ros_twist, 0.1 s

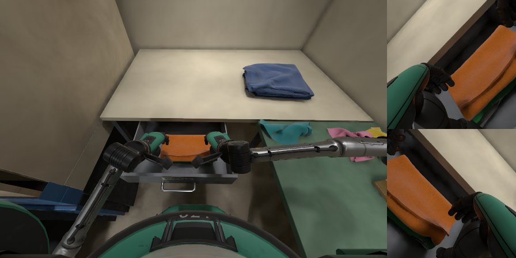R 363 -71 852, 7 1 -100, 97 23 7, 60, tips 15 9 125, 21 84 126, 4 84 125, -12 85 122, -27 87 109. L 361 128 854, 7 -2 -100, -97 24 -7, 60, tips 15 -9 124, 21 -85 125, 4 -85 125, -12 -85 122, -28 -87 110. Base. Head 0 49. Camera 121 0 1333, 59 0 -81, 0 -100 0

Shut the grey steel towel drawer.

right_twist: {linear: {x: -0.004, y: 0.000, z: 0.002}, angular: {x: 0.00, y: 0.00, z: 0.00}}
right_gripper: {position: 0.060}
right_thumb: {thumb_x: 0.000, thumb_y: 0.000, thumb_z: 0.000}
right_index: {index_x: 0.000, index_y: 0.000, index_z: 0.000}
right_middle: {middle_x: 0.000, middle_y: 0.000, middle_z: 0.000}
right_ring: {ring_x: 0.000, ring_y: 0.000, ring_z: 0.000}
right_little: {little_x: 0.000, little_y: 0.000, little_z: 0.000}
left_twist: {linear: {x: 0.000, y: 0.000, z: 0.000}, angular: {x: 0.00, y: 0.00, z: 0.00}}
left_gripper: {position: 0.060}
left_thumb: {thumb_x: 0.000, thumb_y: 0.000, thumb_z: 0.000}
left_index: {index_x: 0.000, index_y: 0.000, index_z: 0.000}
left_middle: {middle_x: 0.000, middle_y: 0.000, middle_z: 0.000}
left_ring: {ring_x: 0.000, ring_y: 0.000, ring_z: 0.000}
left_little: {little_x: 0.000, little_y: 0.000, little_z: 0.000}
cmd_vel: {linear: {x: -0.231, y: 0.000}, angular: {z: 0.02}}
head: {pan: 0.00, tilt: 0.00}
